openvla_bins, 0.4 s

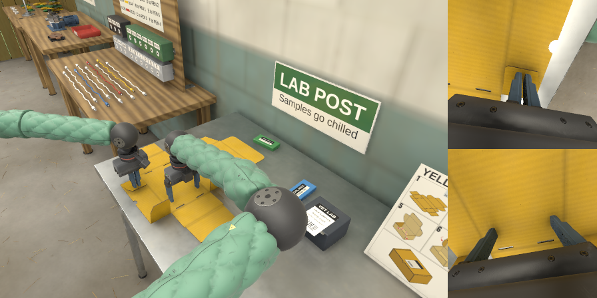R -142 152 1111, 1 81 58, 77 -38 51, 99. L -320 126 1132, 2 81 58, -79 37 -50, 5. Base. Camera 787, -1 -81 -59

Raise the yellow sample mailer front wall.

128 128 128 128 128 128 232 110 153 95 128 128 128 0 128 128 128
